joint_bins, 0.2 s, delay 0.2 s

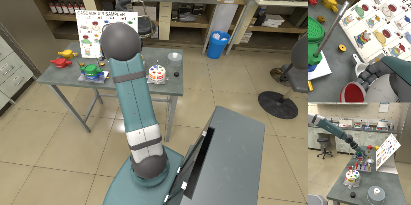R joints 41 29 95 19 0, 542 -403 862, 0 0 -100, 75 -66 0, 50, tips 15 12 124, 21 77 125, 4 77 125. Torso joints 477. Base. Head -60 52. Camera -22 108 1422, 31 -53 -79, -87 -50 0

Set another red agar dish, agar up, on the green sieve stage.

124 123 111 150 127 93 128 128 128 128 128 128 128 128 128 128 128 128 128 128 128
